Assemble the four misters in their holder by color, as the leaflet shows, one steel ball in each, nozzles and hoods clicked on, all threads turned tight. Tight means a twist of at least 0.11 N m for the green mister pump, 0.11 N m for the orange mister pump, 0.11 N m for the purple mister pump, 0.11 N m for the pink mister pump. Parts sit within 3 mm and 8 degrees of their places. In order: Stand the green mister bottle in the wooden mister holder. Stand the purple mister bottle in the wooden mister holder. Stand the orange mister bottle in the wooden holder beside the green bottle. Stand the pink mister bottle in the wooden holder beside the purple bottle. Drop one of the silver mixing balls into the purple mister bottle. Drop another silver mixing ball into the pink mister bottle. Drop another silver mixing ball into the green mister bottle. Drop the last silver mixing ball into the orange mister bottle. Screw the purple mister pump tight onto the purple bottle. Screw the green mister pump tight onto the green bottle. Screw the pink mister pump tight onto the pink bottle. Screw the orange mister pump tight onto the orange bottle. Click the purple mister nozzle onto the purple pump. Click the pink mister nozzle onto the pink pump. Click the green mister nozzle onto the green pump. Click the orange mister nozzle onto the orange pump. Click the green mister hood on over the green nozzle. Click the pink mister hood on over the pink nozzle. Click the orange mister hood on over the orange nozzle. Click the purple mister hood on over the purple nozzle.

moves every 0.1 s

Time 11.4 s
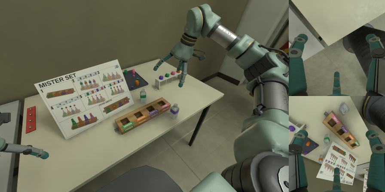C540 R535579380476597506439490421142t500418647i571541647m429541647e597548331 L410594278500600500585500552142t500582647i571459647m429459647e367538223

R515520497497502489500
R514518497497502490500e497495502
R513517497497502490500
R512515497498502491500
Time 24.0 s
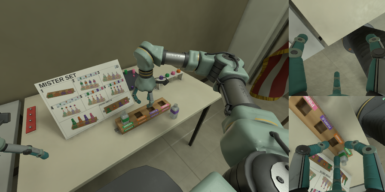C540 R506607362500600500449500414043t500470646i525515646m474515646e574553342 L411594278500600500585500552142t500582647i571459647m429459647e367538223

R578502517500493500500
R573502516500494500500
R566503515500494499500
R561505513500495499500
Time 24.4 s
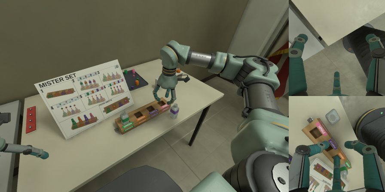C540 R531608368499600500455500411043t500470646i525515646m474515646e593554334 L410594278500600500585500552142t500582647i571459647m429459647e367538223

R550509511500495499500
R537513508
R523513504
R511508501500499500500
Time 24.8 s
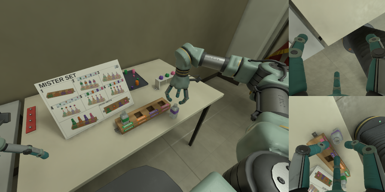C540 R545612371500600500459500409043t500470646i525515646m474515646e601555329 L410594278500600500585500552142t500582647i571459647m429459647e367538223

hold
hold
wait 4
R499498498
hold
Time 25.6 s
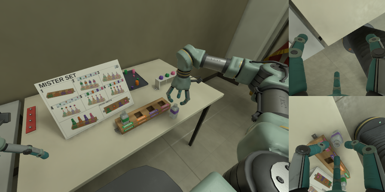C540 R546613371500600500460499409043t500470646i525515646m474515646e601555328 L410594278500600500585500552142t500582647i571459647m429459647e367538223

hold
hold
R498508499t500503500i498498500m503498500
R497518499t500504500i497498500
R497526499t500504500m504498500
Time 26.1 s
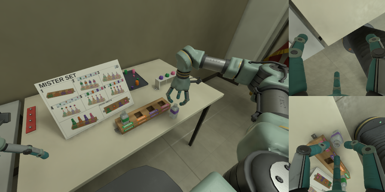C540 R545615372500600500460499409039t500473646i524514646m476514646e601556328 L410594278500600500585500552142t500582647i571459647m429459647e367538223

R498526499t500501500i500500501m501500500
R499518499t500503499i496497499m505497499
R500509498t500501500i498499500m501499500
Rt500502500i497498499m503498499
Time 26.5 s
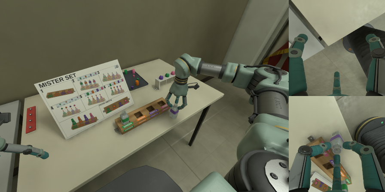C540 R545622371500600499460499408032t500476646i521512646m480512646e601559329 L410594278500600500585500552142t500582647i571459647m429459647e367538223

Rt500498501i501501501m499501501
Rt500503499i496498499m504498499
Rt500500501i500500501m499501501
Rt500508500i494497500m506497500
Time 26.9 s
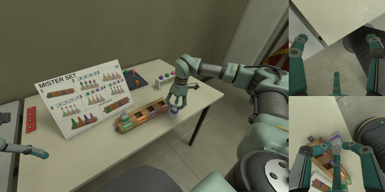C540 R545623371500600500460499408029t500477646i519511646m481511646e601559329 L410594278500600500585500552142t500582647i571459647m429459647e367538223

Rt500509501i497498501m503498501
Rt500505500i496498500m504498500
Rt500504500i496497500m504497500
Rt500502499i498498499m502498499
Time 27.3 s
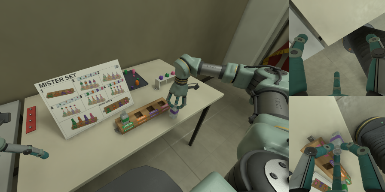C540 R545623371500600500460499409019t500484647i516509647m484509647e601559328 L410594278500600500585500552142t500582647i571459647m429459647e367538223

Rt500506497i493496496m506496496
Rt500510495i489494494m511494494
Rt500510495i488494494m512494494
R500495499
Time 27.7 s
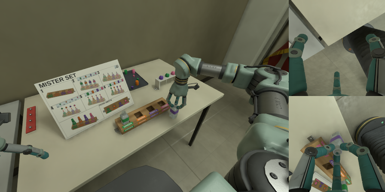C540 R545623371500600500460499409016t500486646i515509646m485508646e601559328 L410594278500600500585500552142t500582647i571459647m429459647e367538223

R500489499
R496478500
R490465501501501500500
R476457503
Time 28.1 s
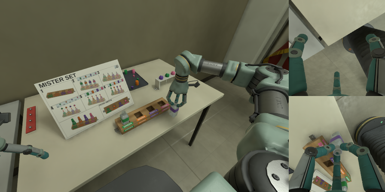C540 R544618372500600500459500409016t500486646i515509646m485509646e600557329 L410594278500600500585500552142t500582647i571459647m429459647e367538223

R457458507500502500500
R443468509500502500500
R439482510500503499500
R443493509
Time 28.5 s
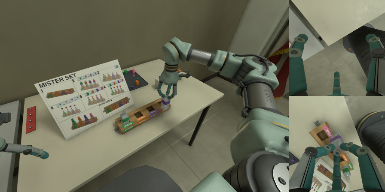C540 R529607375500600500457500410016t500486646i515509646m485509646e588553336 L410594278500600500585500552142t500582647i571459647m429459647e367538223

R448500509500502500500
R456504507
R466508505
R479509503500501500500
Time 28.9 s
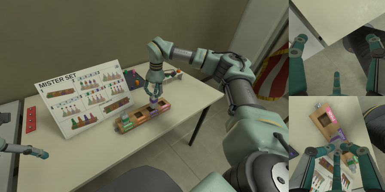C540 R514608377500600499456500410016t500486646i515509646m485509646e575553342 L411594278500600500585500552142t500582647i571459647m429459647e367538223

R489506501
hold
hold
hold
R501505499501499500500
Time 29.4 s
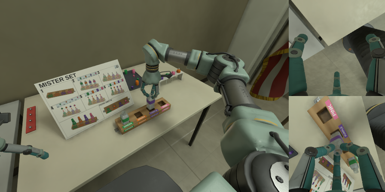C540 R511610378500600499455500411016t500486646i515509646m485509646e572554343 L411594278500600500585500552142t500582647i571459647m429459647e367538223

R502512499
R502521499
R501525499
R500523499
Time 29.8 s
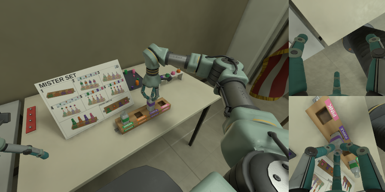C540 R511615378500600500456500410016t500486646i515509646m485509646e572557343 L411594278500600500585500552142t500582647i571459647m429459647e367538223

R500518499
R500510499
hold
hold
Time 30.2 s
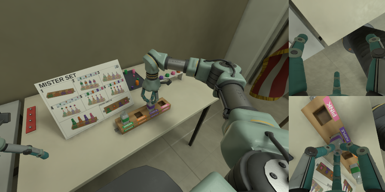C540 R511620378500600500456500410016t500486646i515509646m485508646e572560343 L411594278500600500585500552142t500582647i571459647m429459647e367538223

hold
Rt500504498i494497497m506497497
Rt500499500i499500500m501500500
Rt500499500i501501500m499501500
Rt500498500i502501500m498501500
Rt500497500i503502500m497502500
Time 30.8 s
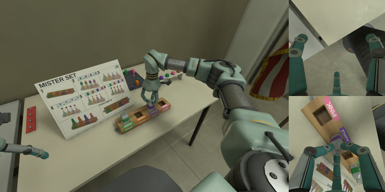C540 R511620378500600500456500410020t500484646i517510646m484509646e572560343 L411594278500600500585500552142t500582647i571459647m429459647e367538223

Rt500491500i507504500m493504500
Ri505503500m495503500
hold
Rt500497500
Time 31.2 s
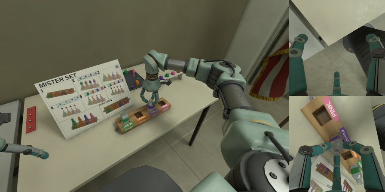C540 R511620378500600500456500410034t500475646i522513646m478513646e572560343 L411594278500600500585500552142t500582647i571459647m429459647e367538223

hold
R500495499
R500490499
R500478499
R500463498
